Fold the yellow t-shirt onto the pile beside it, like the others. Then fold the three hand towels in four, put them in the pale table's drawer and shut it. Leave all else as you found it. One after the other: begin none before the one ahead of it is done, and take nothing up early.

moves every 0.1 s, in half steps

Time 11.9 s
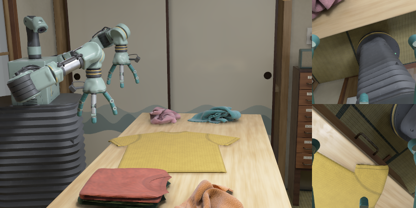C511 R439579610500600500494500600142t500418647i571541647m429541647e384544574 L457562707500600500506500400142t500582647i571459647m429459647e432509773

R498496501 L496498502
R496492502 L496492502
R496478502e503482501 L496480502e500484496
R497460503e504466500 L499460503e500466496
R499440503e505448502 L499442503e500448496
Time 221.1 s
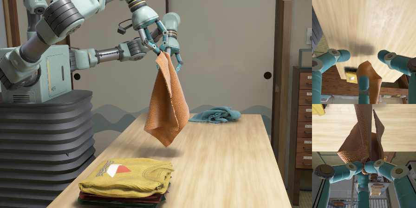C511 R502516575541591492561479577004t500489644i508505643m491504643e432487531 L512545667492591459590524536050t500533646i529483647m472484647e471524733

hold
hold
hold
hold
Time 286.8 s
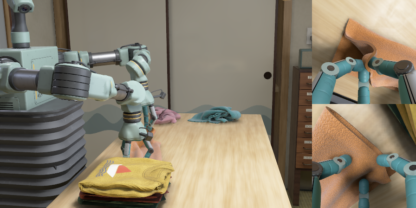C511 R478609552500600500401500484046t500469647i527516647m473515646e443530494 L489593608510599495582489443001t500513644i504497641m494496642e476527681

L563488485504500500500
L553490487
L537492490504500500500
L518496496
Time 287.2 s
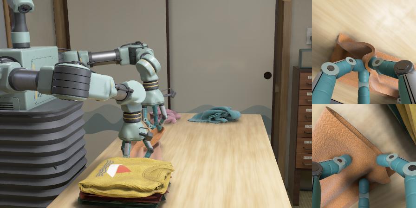C511 R478609552500600500401500484046t500469647i527515647m473515647e443530494 L498592606510599497582490443001t500513644i504497641m494496642e478525676

Ri501500500 L492502506
L470510516
L452518524
Ri501500500 L440522527
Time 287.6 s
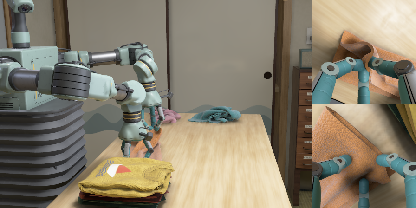C511 R478609552500600500401500484046t500469647i527515647m473515647e443530494 L494594608510599498582490443001t500513644i504497641m494496642e477526677

Rm499501500 L440524527
L443524526
L449526523
L450528520
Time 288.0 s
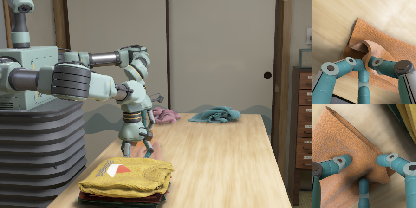C511 R478609552500600500401500484046t500469647i527515647m473516647e443530494 L485598612510599498582490443001t500513644i504497641m494496642e476529682

L454530519
L457530517
L463530515497504499500
L469528514494508496500
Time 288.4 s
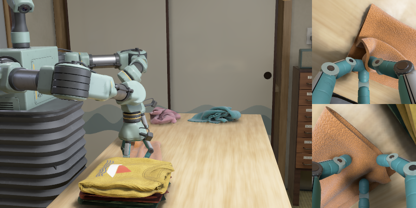C511 R478609552500600500401500484046t500469647i527515647m473516647e443530494 L478604615511599497581490442001t500513644i504497641m494496642e475533685

L474526512492510493500
L480522509492510493500
L484518507493508494500
Ri500500499 L487512506496506495500
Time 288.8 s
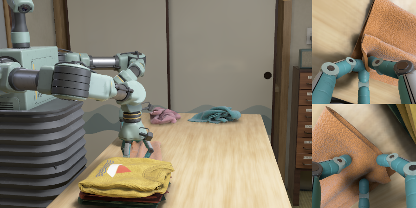C511 R478609552500600500401500484046t500469647i527515647m473516647e443530494 L475608616514599492577484439001t500513645i504497641m494496642e474536689

hold
Rm498500500
hold
Ri500500501
hold
L498498501
L496498502
